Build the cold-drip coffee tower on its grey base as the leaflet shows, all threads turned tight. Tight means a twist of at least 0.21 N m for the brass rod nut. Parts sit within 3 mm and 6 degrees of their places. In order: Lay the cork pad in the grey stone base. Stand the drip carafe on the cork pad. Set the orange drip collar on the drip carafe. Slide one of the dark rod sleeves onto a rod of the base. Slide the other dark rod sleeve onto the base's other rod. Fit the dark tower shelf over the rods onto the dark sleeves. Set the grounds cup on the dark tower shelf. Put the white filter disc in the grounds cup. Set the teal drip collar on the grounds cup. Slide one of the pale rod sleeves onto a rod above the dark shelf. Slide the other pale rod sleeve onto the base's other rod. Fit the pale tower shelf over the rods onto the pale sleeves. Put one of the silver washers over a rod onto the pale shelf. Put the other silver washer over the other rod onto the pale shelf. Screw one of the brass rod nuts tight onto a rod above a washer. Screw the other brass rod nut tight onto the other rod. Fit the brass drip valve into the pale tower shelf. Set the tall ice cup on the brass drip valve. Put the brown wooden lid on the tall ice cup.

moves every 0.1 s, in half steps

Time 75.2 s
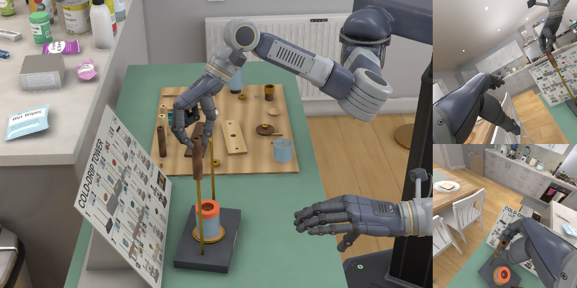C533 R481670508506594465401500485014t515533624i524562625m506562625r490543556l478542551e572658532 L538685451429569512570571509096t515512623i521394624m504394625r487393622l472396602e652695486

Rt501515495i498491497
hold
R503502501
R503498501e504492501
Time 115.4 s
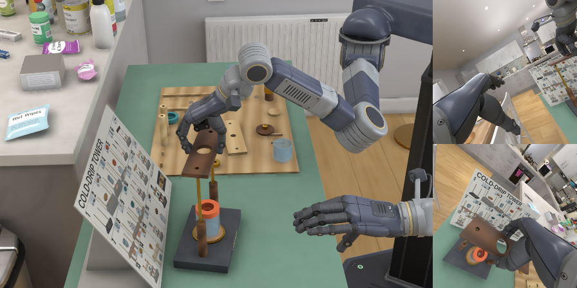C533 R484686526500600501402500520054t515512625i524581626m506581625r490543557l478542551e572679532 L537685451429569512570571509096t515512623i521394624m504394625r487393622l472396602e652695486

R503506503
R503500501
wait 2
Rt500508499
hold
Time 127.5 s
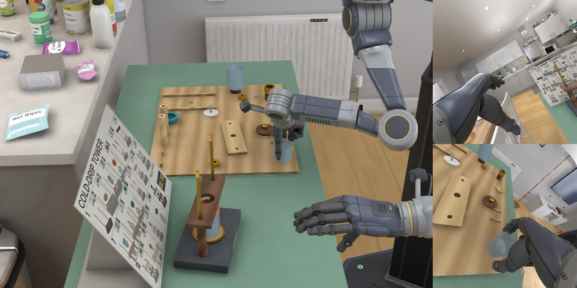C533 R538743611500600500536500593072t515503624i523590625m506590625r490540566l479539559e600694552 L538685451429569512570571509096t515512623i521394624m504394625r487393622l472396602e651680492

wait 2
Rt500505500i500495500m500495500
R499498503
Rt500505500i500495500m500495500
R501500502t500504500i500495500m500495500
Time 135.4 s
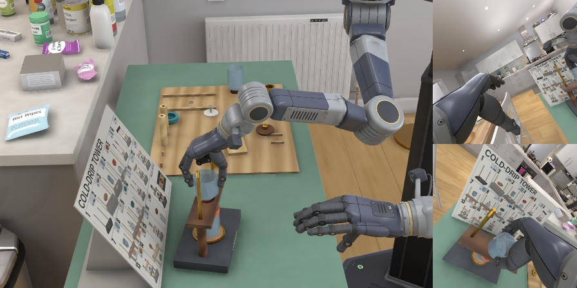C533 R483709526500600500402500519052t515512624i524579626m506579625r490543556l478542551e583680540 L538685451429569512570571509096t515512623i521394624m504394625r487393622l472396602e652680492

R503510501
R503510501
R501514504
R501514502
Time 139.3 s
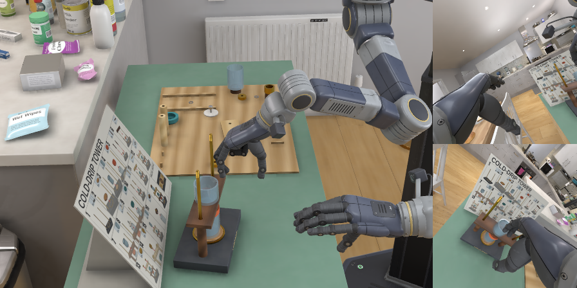C533 R505701522500600500402500519068t515503624i523592626m505579623r490540566l479539560e599680541 L538685451429569512570571509096t515512623i521394624m504394625r487393622l472396602e652680492

Rt500486499i494512499m500461462
Rt500487499i494511498m501472460
hold
hold
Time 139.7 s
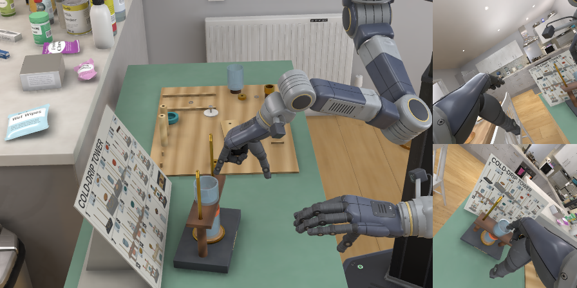C533 R505701522500600500402500519071t515489623i516605624m506544580r490540566l479539560e599680541 L538685451429569512570571509096t515512623i521394624m504394625r487393622l472396602e652680492

Rm500499494
Rm500500495
hold
hold
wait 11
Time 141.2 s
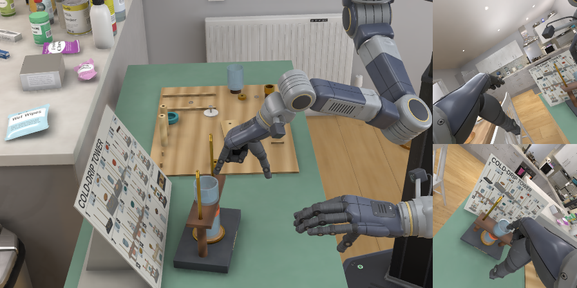C533 R505701522500600500402500519072t515488623i516606624m506543575r490540566l479539560e599680541 L538685451429569512570571509096t515512623i521394624m504394625r487393622l472396602e652680492

R510504524500498500500t500514502i499492502
R520508550500496500500t500518502i499489502
R528514575500496500500t500516501i500488501
R531518593500494500500t500512500i500489500e531534532
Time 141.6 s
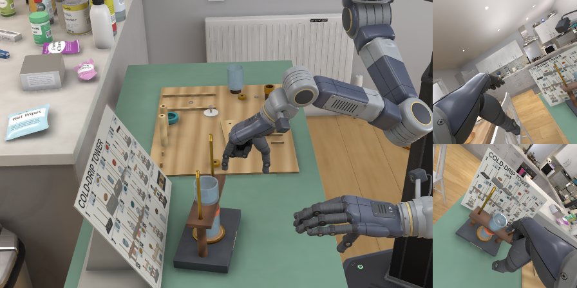C533 R508703532500600500401500517050t515504625i515594626m506543575r490540566l479539560e603685545 L538685451429569513570571509096t515512623i521394624m504394625r487393622l472396602e652680492

R531520601500494500500t500512500i500490500e530534535
R528520604500494500500t500515500i500489500e522536537
R522520604502494499500t500512500i500490500
R518520605502494499500t500509500i500489500
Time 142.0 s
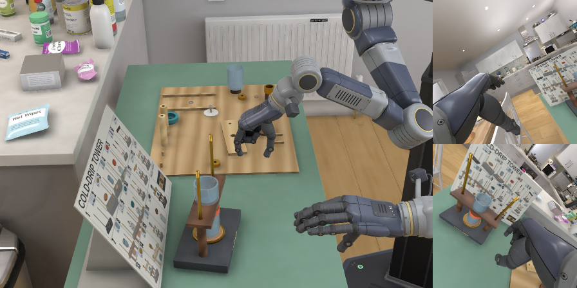C533 R514707554500600500401500512027t515520625i515580626m506543575r490540566l479539560e608693553 L538685451429569512570571509096t515512623i521394624m504394625r487393622l472396602e652680492

R512520607500494500500t500507500i500488500
R508520606500494500500t500502500i500494500
R504520608500494500500t500502500i500494500
R500520607500494500500t500504499i500494499m500500499r500500499l500501499
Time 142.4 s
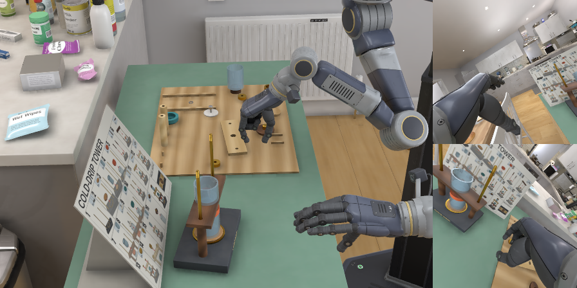C533 R516712577499600500400499507017t515525625i515571626m506543574r490540566l479539560e606701562 L538685451429569512570571509096t515512623i521394624m504394625r487393622l472396602e652680492

R493520607500494500500t500501500i500497500m500501500r500501500e448526520
R489518606499494498500i500499500m500501500r500500501e434528525
R483518606500494500500t500499500m500500501r500500501l500500501e426532540
R478518603500492500500e427534554
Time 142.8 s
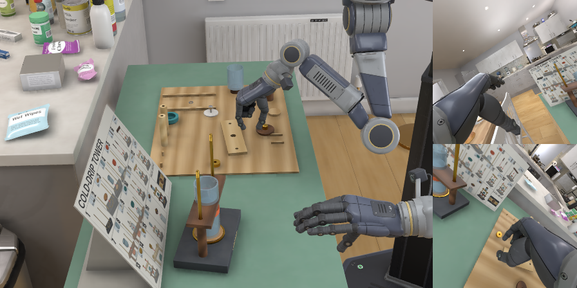C533 R513716600500600500400500502015t515526624i515568626m506544574r490540566l479539559e592708568 L538685451429569512570571509096t515512623i521394624m504394625r487393622l472396602e651680492

R477516593500494500500e440534569
R478514584500496500500e452528569
R479514580500496500500e443510539
R477514581500496500500e416488501
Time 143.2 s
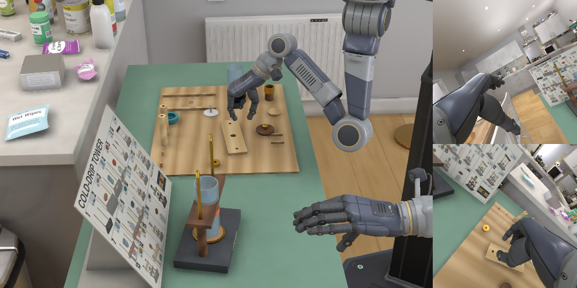C533 R508720619501600500400501498014t515526624i515568626m506543575r490540567l479539560e578713581 L538685451429569512570571508096t515512623i521394624m504394625r487393622l472396602e651680492

R471514582501496502500e403478497
R467514590501496502500e404478521
R466514601501496502500e414482546
R468516604501496502500
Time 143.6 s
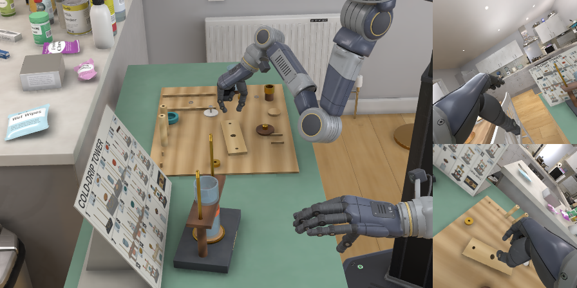C533 R501723639500600499400500493014t515526624i515568626m506543575r490540567l479539560e557708586 L537685451429569512570571509096t515512623i521394624m504394625r487393622l472396602e651680492

R469516604501494502500
R467516602503494501500
R467516602503496501500
R467516602503496501500
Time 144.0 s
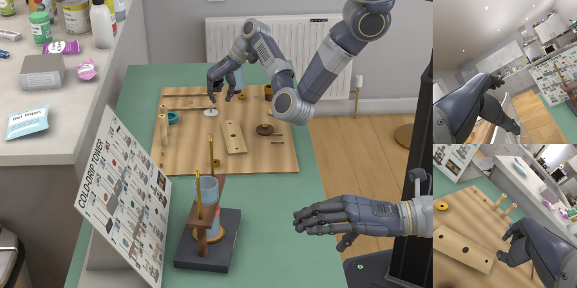C533 R493727661500600500401500488014t515526624i515568626m506543575r490540567l479539560e541702601 L537685451429569512570571509096t515512623i521394624m504394625r487393622l472396602e651680492

R468518600501496502500
R472528591500496500500
R475538575502496499500
R485544547503498501500
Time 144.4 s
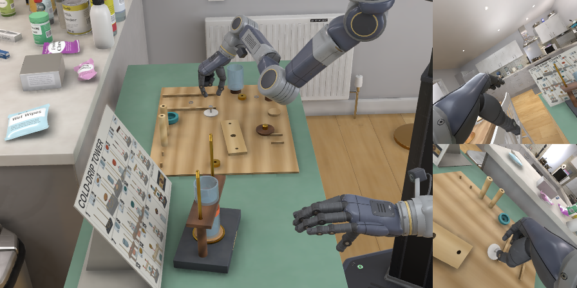C533 R486734681501600499401501484014t515526624i515568626m506543575r490540567l479539560e535694618 L537685451429569512570571508096t515512623i521394624m504394625r487393622l472396602e651680492

R494544521e502498512
R499530504
hold
hold
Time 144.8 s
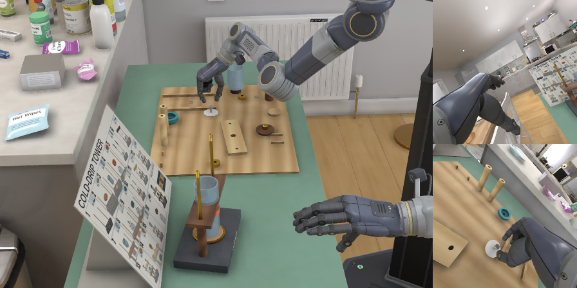C533 R485740683500600500401500484014t515526624i515568626m506543575r490540567l479539560e535694620 L537685451429569512570571509096t515512623i521394624m504394625r487393622l472396602e651680492

hold
hold
R502512499
R502524499
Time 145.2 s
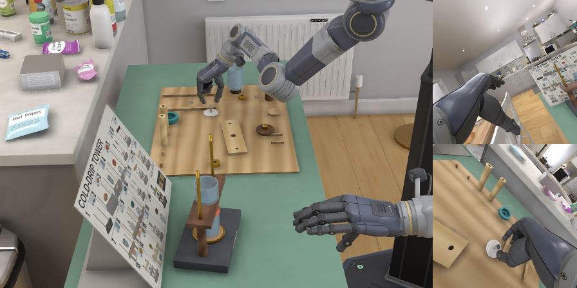C533 R485742683500600500401500484014t515526624i515568626m506543575r490540567l479539560e536695620 L537685451429569512570571508096t515512623i521394624m504394625r487393622l472396602e651680492

R504526499
R504522501
R503514501
hold
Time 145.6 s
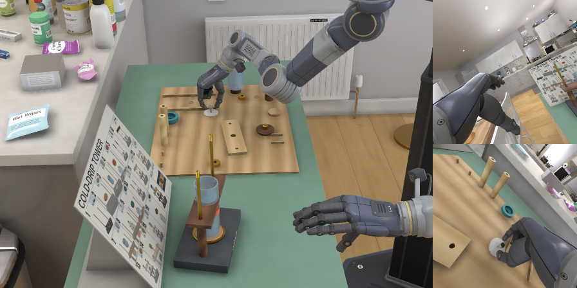C533 R485746683500600500401500484014t515526624i515568626m506543575r490540567l479539560e537696620 L537685451429569512570571508096t515512623i521394624m504394625r487393622l472396602e651680492

hold
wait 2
Rt500505500i500494500
R502498499
Ri500493499
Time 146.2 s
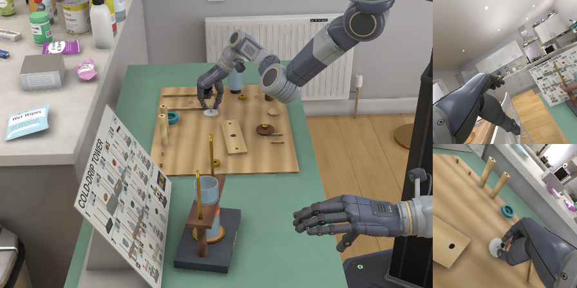C533 R485746683500600500401500484008t515530624i515562626m506543575r490540567l479539560e537696620 L537685451429569512570571509096t515512623i521394624m504394625r487393622l472396602e651680492

Rt500504500i501493500
hold
Rt500504500i501495500
Rt500502499i500496498m500500499r500500499l500500499
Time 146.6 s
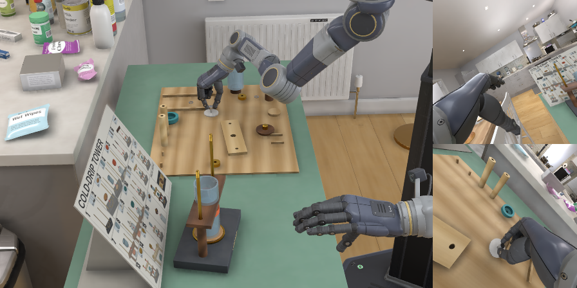C533 R485746683500600500401500484004t515532625i516558626m506543575r490540567l479539560e537696620 L537685451429569512570571509096t515512623i521394624m504394625r487393622l472396602e651680492

Rt501506498i501492497m500500497r500500497l500500498
Rt501508497i501491496l501500497
Rt501510497i501492497m500500497r500500497
Rt501509498m500500497r500500497l501501497
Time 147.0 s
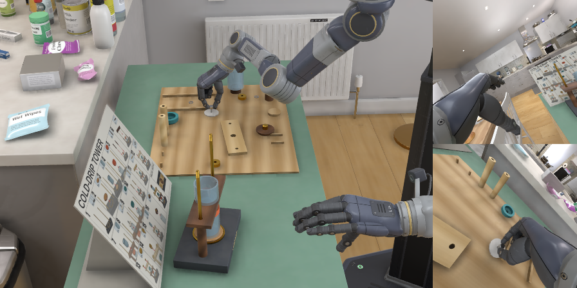C533 R485746683500600500401500484003t515532624i516557625m506544571r490540563l479539557e537696620 L537685451429569512570571508096t515512623i521394624m504394625r487393622l472396602e651680492

R502494499m500500497r500500497
R502482499m500500497r500500497l500500498
R503466501m500500497r500500497l500500498
R503454501
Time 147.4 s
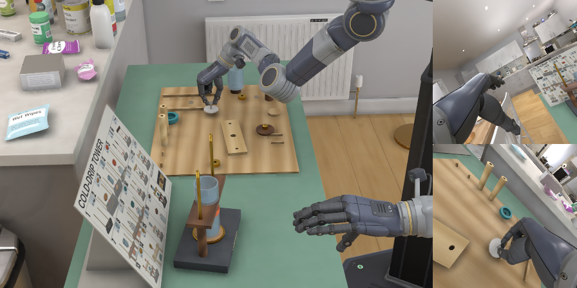C533 R485741683500600500401500485003t515532624i516557625m506544568r490540559l479540554e536695620 L537685451429569512570571508096t515512623i521394624m504394625r487393622l472396602e651680492

R503450501m500500497r500501497l500501498
R502460499
R502480499m500500497l500501498
hold
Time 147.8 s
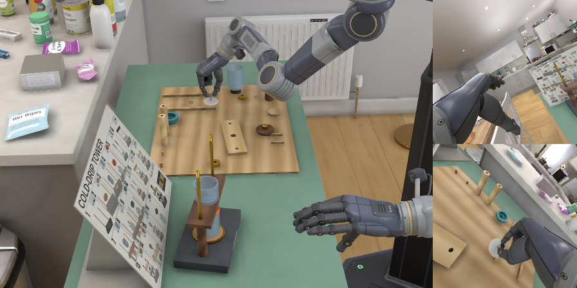C533 R485735683500600500401500484003t515532624i516557625m507544564r490541557l478541552e535694620 L537685451429569512570571509096t515512623i521394624m504394625r487393622l472396602e651680492

Rm500501498r499501499
hold
R505496488
R508490466500502500500t501508498i501493498r500501499
R513484440500504500500r500501500e509520441
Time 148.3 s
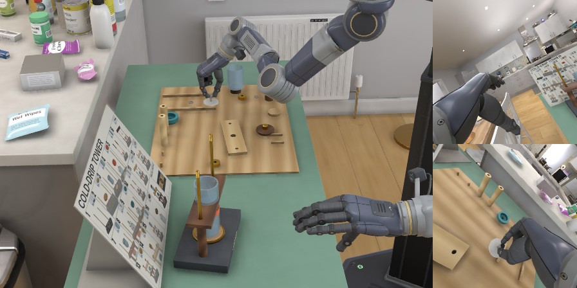C533 R485734680500600500401500485004t515533624i516557625m507545563r490542556l478541551e535695617 L537685451429569512570571508096t515512623i521394624m504394625r487393622l472396602e651680492

R518476415500506500500t501507498e517526421
R520474402498506501500t501507498i501493498
R520474397498506501500m500500501
R520474397499506498500
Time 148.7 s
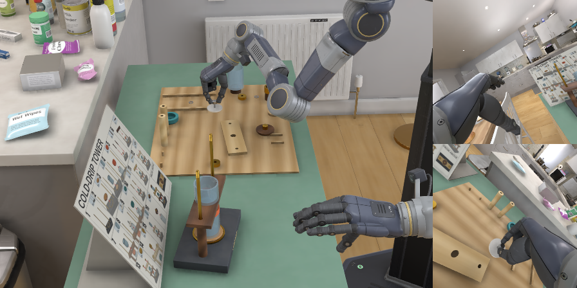C533 R489729659499600501401499490004t515533624i516557626m507545563r490543556l478541551e542702599 L537685451429569512570571509096t515512623i521394624m504394625r487393622l472396602e651680492

R520472397499506498500
R518472398498506501500e557522434
R518474398498506501500
R518474398497506499500
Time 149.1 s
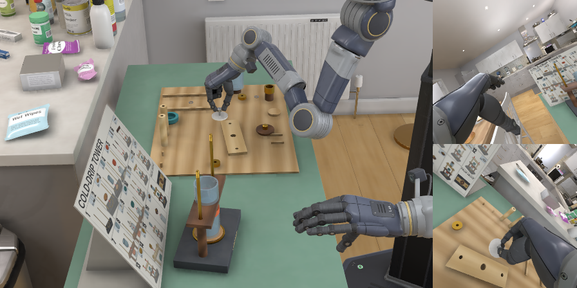C533 R493723636499600501400499494004t515533624i516558626m507545564r490543556l478541551e555707585 L537685451429569512570571509096t515512623i521394624m504394625r487393622l472396602e651680492

R518474398497506499500
R520472397497506499500
R521472399499506498500e564508472
R518474398500506500500e559504475
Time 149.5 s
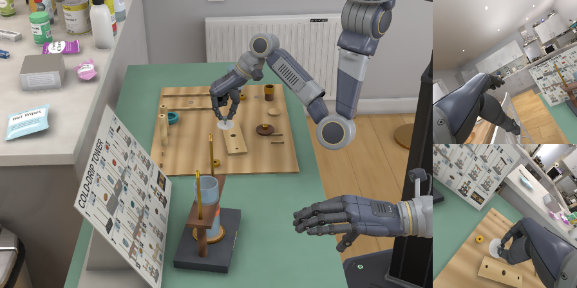C533 R497717614500600501400500499004t515533624i516558626m507545564r490543556l478541551e571711578 L537685451429569512570571508096t515512623i521394624m504394625r487393622l472396602e651680492

R518474396498506501500
R518472398497506499500
R518472398499506498500
R520474397500506500500
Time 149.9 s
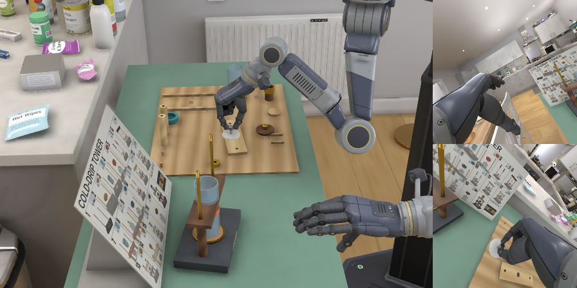C533 R500712591500600500400500504004t515533624i516558626m507545564r490543556l478541551e581711574 L538685451429569512570571509096t515512623i521394624m504394625r487393622l472396602e651680492

R520474397500506500500
R518472398499506498500
R518472398497506499500
R518474398498506501500e522472456
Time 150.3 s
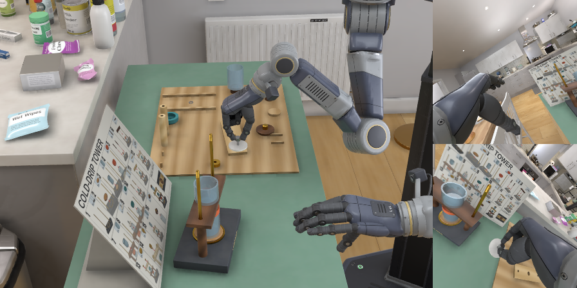C533 R504706568500600500400500509004t515533624i516558626m507545564r490543556l478541551e586707567 L538685451429569512570571509096t515512623i521394624m504394625r487393622l472396602e651680492

R518474398500506500500
R518472398500506500500
R519472400500506500500
R517474398500506500500
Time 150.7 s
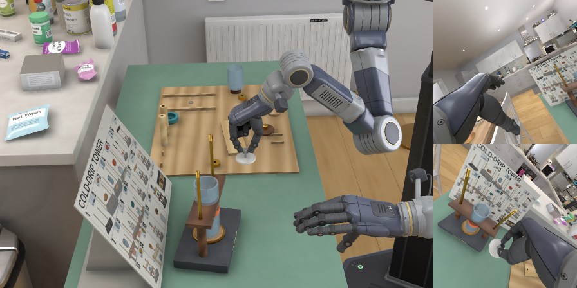C533 R508700545500600500401500514004t515533624i516558626m507545564r490543556l478541551e590700557 L538685451429569512570571509096t515512623i521394624m504394625r487393622l472396602e652680492

R512474398500506500500
R494478412498506501500
R465486434498504501500
R439498465
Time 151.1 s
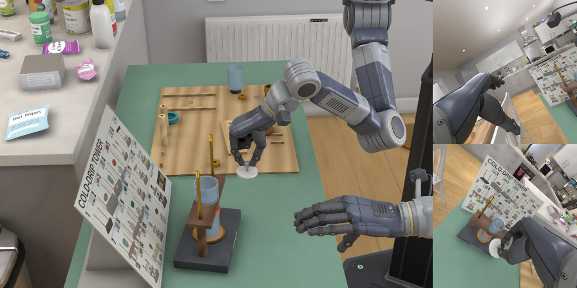C533 R506696525500600501402500519004t515533624i516558626m507545564r490543556l478541551e588692548 L538685451429569512570571509096t515512623i521394624m504394625r487393622l472396602e652680492

R425506494
R422512512
R430514518
R444514515498500501500
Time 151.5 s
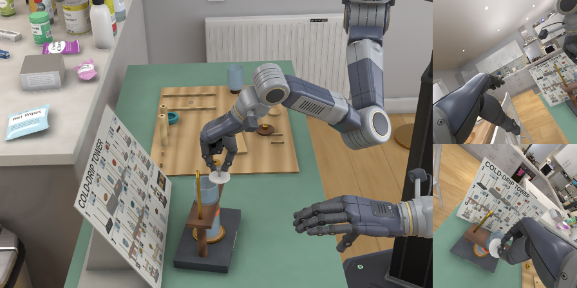C533 R490698525500600500402500519004t515533624i516558626m507545564r490543556l478541551e577688546 L537685451429569512570571509096t515512623i521394624m504394625r487393622l472396602e652680492

R460514512e478490496
R477510507e489494497
hold
hold
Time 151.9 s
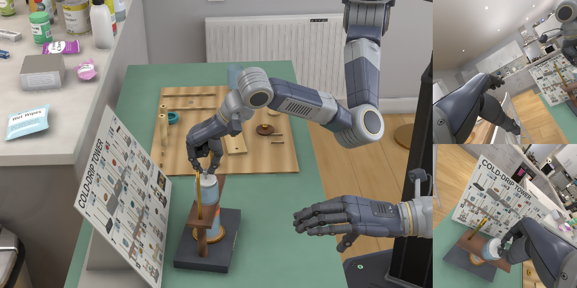C533 R483701526500600500402500519004t515533624i516558626m507545564r490543556l478541551e574687545 L538685451429569512570571509096t515512623i521394624m504394625r487393622l472396602e652680492

R503498503
hold
hold
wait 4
R501504504
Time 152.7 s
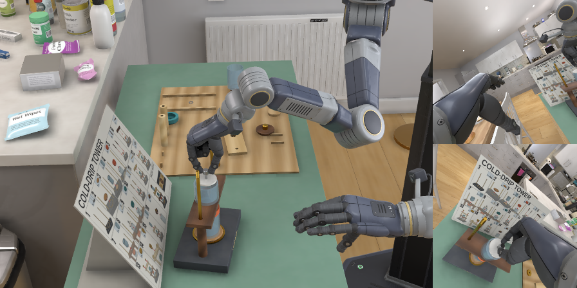C533 R484701527500600500402500519004t515533624i516558626m507545564r490543556l478541551e574687546 L538685451429569512570571509096t515512623i521394624m504394625r487393622l472396602e652680492

R499508504497500499500
R499510504
R501510502
R503516501
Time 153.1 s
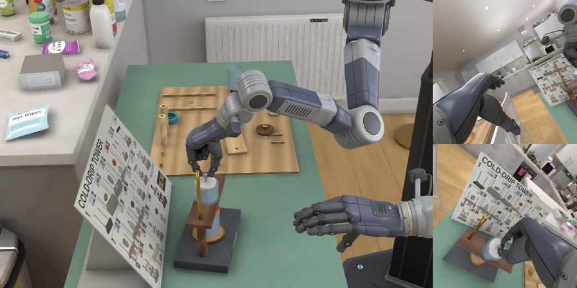C533 R483703527500600499402501519004t515533624i516558626m507545564r490543556l478541551e575688546 L538685451429569512570571509096t515512623i521394624m504394625r487393622l472396602e652680492

R503522501
R503526501
R501526502
R501524502
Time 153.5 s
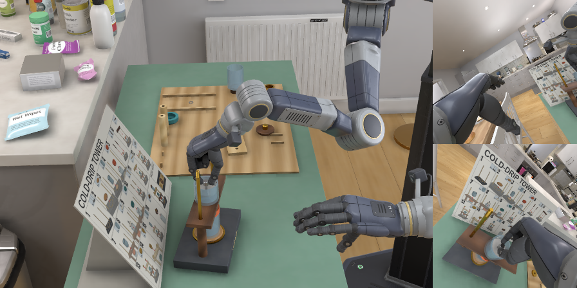C533 R483709527500600499402501519004t515533624i516558626m507545564r490543556l478541551e576691548 L538685451429569512570571509096t515512623i521394624m504394625r487393622l472396602e652680492

R503518501
R503508501
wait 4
Rt500503499i500497499
Rt500499500i500499500
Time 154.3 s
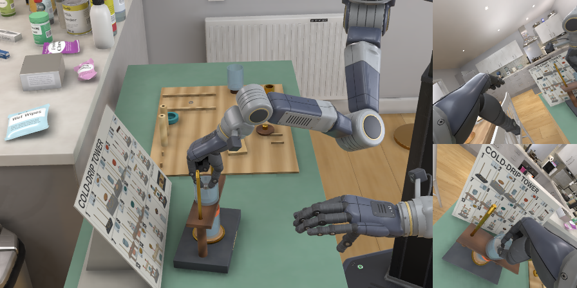C533 R483711527500600499402501519004t515533624i516558626m507545564r490543556l478541551e576692549 L538685451429569512570571509096t515512623i521394624m504394625r487393622l472396602e652680492

Rt500499500i500502500
Rt500498500i500503500
Rt500497500
Ri499503500
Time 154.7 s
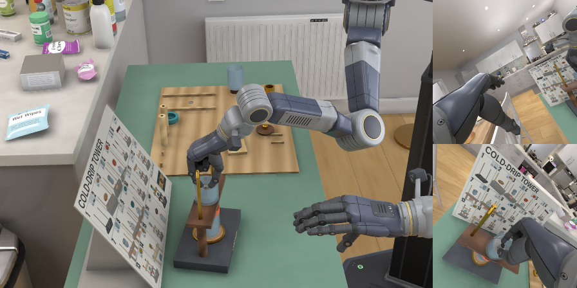C533 R483711527500600499402501519006t515531624i516559625m507545564r490543556l478541551e576692549 L538685451429569512570571509096t515512623i521394624m504394625r487393622l472396602e652680492

hold
Rt500497500i499504500
R503490501t500496500
R503472501i499504501
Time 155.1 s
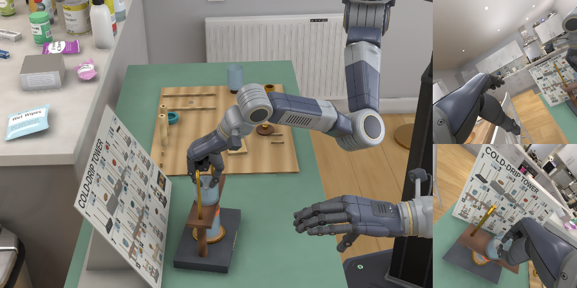C533 R483710527500600499402501519008t515530624i516561625m507545564r490543556l478541551e576691549 L538685451429569512570571509096t515512623i521394624m504394625r487393622l472396602e652680492

R513462500
R533462498t500501500i500501500m500499501r500499501l500499501
R558468490t500503501m500499505r500499504l500499504
R581478485m500500504l500499503
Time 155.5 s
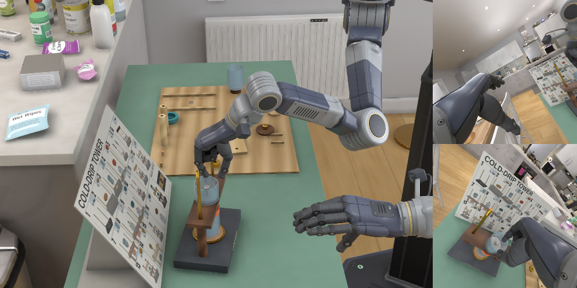C533 R490703526500600499402501519010t515529624i515563625m507544566r490542558l478541553e579690547 L537685451429569512570571509096t515512623i521394624m504394625r487393622l472396602e652680492

R584486487t500502500m500501504l501499506
R564490491m500501504r500498504l501499504e541506504
R538494494m500500502l501499504
R516498499m499500502r500499503
